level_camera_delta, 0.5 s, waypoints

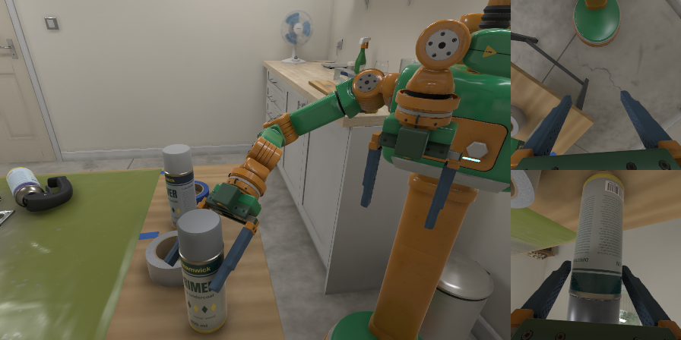R -89 330 324, -47 51 -72, 84 1 -54, 80. L 216 246 367, 0 100 0, 80 0 -60, 80. Camera 1199, 0 45 89, 100 -1 0

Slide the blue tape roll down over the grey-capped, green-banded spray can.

R511488516500500500500 L500500500
